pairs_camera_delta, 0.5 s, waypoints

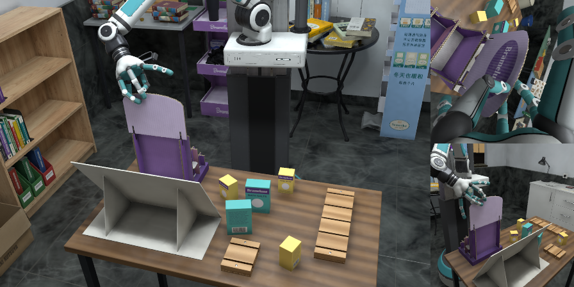R -231 -154 1496, 50 84 -20, -57 15 -81, 25, tips 0 11 132, 110 -36 130, 14 22 149, -14 21 149, -112 -36 129. Base. Camera 1035, -6 -84 -54

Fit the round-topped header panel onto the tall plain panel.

position x=+3 y=+45 z=+29 rotation rx=+0.1 ry=+0.0 rz=+0.1 grip=-15 thumb thumb_x=+0 thumb_y=+4 thumb_z=-4 index index_x=+1 index_y=+0 index_z=-1 middle middle_x=-4 middle_y=-9 middle_z=-4 ring ring_x=+3 ring_y=-7 ring_z=-3 little little_x=+0 little_y=+0 little_z=+0 | base forward=+0 left=+0 turn_left=+0.0
